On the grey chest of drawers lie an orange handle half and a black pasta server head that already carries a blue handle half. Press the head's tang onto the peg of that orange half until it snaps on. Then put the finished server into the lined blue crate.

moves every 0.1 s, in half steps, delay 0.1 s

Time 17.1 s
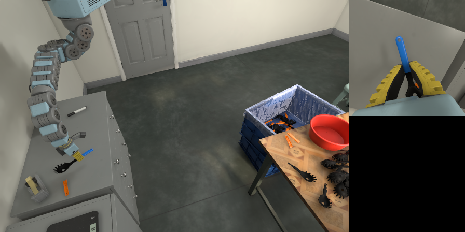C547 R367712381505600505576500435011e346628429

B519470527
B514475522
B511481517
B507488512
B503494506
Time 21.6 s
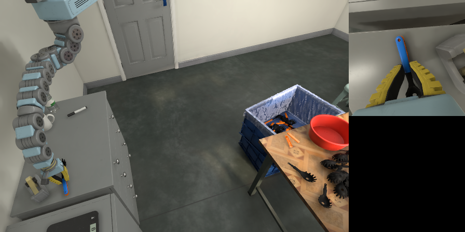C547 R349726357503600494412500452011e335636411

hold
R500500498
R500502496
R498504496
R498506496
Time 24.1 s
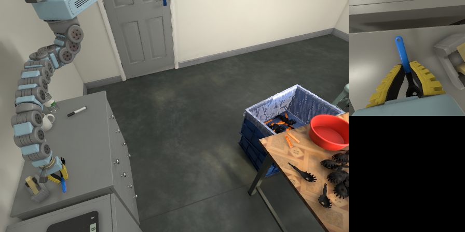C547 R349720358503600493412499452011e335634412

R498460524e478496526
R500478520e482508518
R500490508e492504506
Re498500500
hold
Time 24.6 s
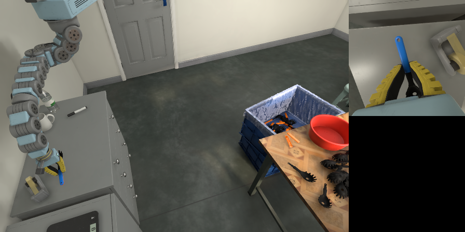C547 R349712362503600493412500452011e331629418

hold
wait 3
R500498500 B499502501
B497506504
B495510507
B493514510
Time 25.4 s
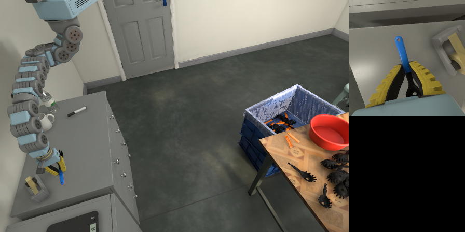C547 R350712363503600494412500452011e332629419

B491518512
B489522514
B487526517
B485530520
B484535522
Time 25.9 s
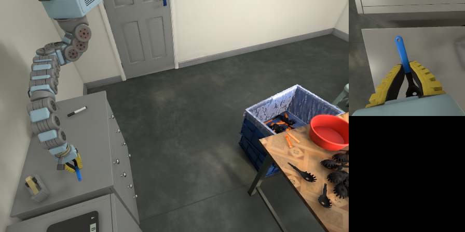C547 R372712367504600494415500448011e351629422

B484539524
B483542526
B482545528
B482549530
B482553532
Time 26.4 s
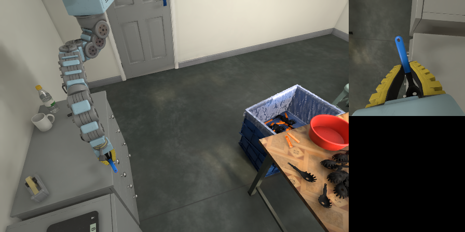C547 R414712376504600494420500440011e387629429

R502500500 B482557534
B483560535
B484563536
B485566537
B486568538
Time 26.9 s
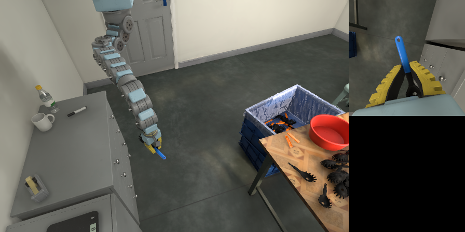C547 R471712392505600495429500430011e438629440

B488569539
B490571539
B492572539
B495573540
B497572540
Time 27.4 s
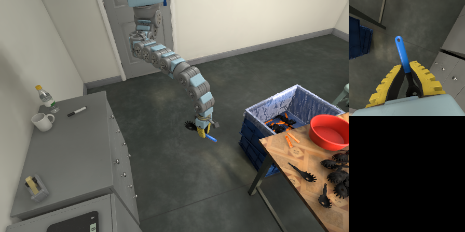C547 R537712415506600496440500420011e497629458

B499572539
B501571539
B503569538
B506567537
B507565536
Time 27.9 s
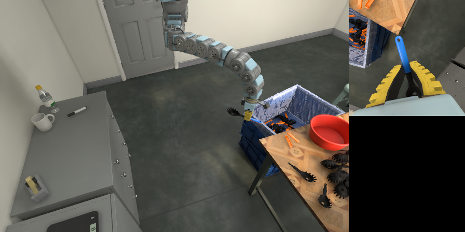C547 R601712442506600496454500411011e555629478

B508563535
B510560534
B511557533
B512553531
B513549529
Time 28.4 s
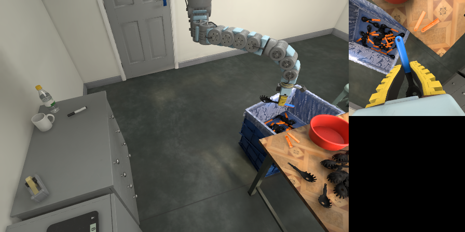C547 R655712468507600497466500406011e605629498

B512545527
B512541525
B512537522
B511533520
B511528518
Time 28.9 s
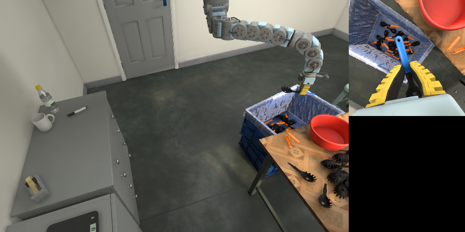C547 R694712490507600498476500403011e640629514

B510524516
B507520513
B506516510
B505512507
B503508505
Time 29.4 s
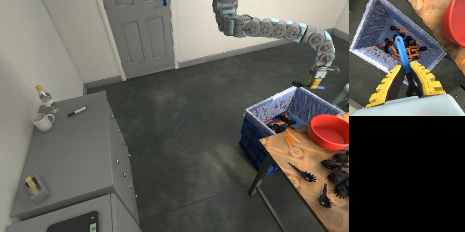C547 R714713503507600498481500402011e659629524

hold
hold
hold
hold
hold
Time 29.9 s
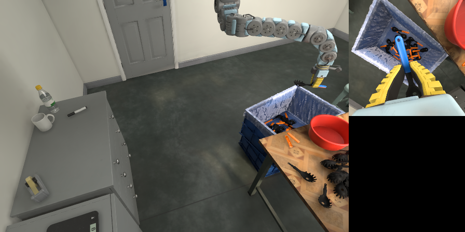C547 R717712504507600498482500402011e662629525

hold
R500502500
R500508500e500508500
R500518500e500518500
R500528500e500530500
R500538500e500540500
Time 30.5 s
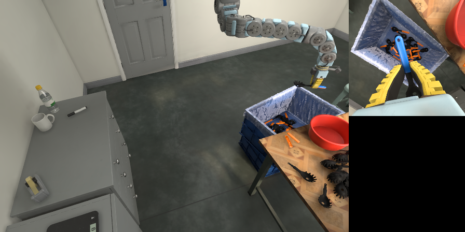C547 R717715504507600498482500402011e662631525

R500546500e500544500
R500552500e503546500
R500548500e503546500
R500538500e498538501
R499540498e500540500
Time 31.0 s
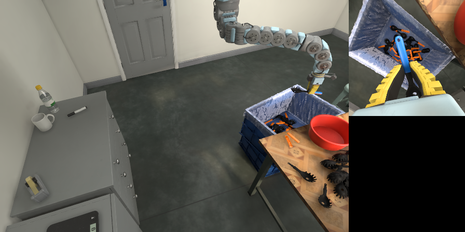C547 R717728505507600499482500402011e662643525

R499542498e500544500
R501542502e498542501
R502544499e500544500
R502544499e500544500
R500544500e500544500
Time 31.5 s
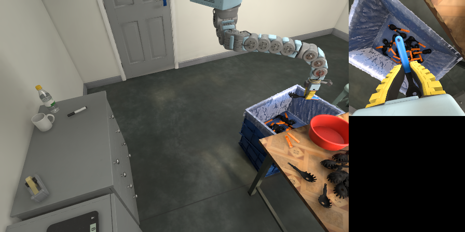C547 R717738504507600498482500402011e662655525

R500542500e500544500
R500540500e500540500
R500534500e498534501
R500538500e498538501
R500542500e500544500
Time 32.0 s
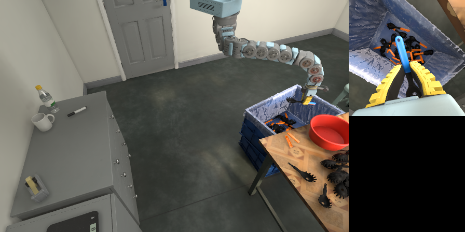C547 R717751504507600498482500402011e662666525

R501542502e498544501
R500536500e498540501
R500528500e497534500
R500516500e497520500
R500508500
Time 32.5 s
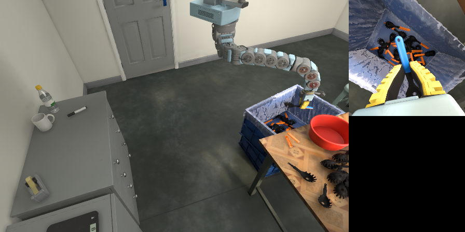C547 R717761504507600498482500402011e662678525

hold
hold
hold
R492520506500498500500
R483540511500494500500
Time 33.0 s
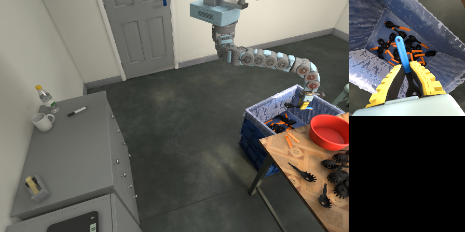C547 R717763504507600498482500402011e662679525

R474564516500488500500
R468580518500484500500
R465588524500482500500
R466588525499480498500
R466588525499480498500e502534512
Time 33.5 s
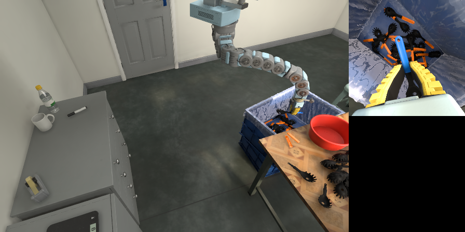C547 R709783510507600500496500400011e659687527

R464586522500484500500e510528509
R466582518500488500500e505534506
R468582521
R469576523499498498500
R476562518
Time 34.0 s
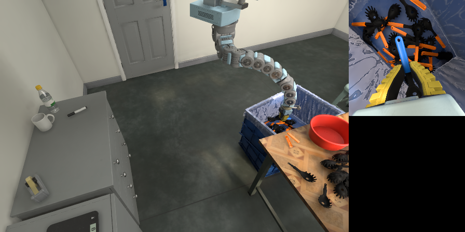C547 R699807516507600501508501400011e660698528

R482546510
R486532509
R494518505500500500500
R497510503
hold
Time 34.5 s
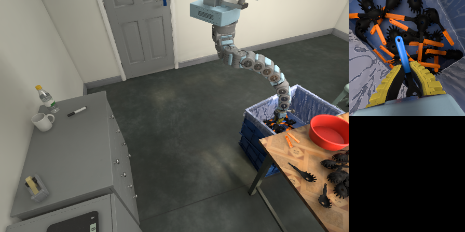C547 R696817518507600501508500400011e660706529

hold
hold
hold
R496514493
R493532482
R489548471
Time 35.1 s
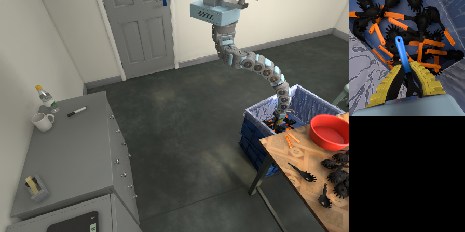C547 R695820518507600501508501400011e660707529

R485558463
R481566464e472576482
R483568467
R488564479
R495556488
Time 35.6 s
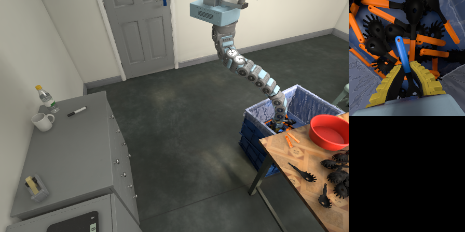C547 R691837508506600502508501400011e654726524

R501542494
R500530500
R500518500
R502510499
hold
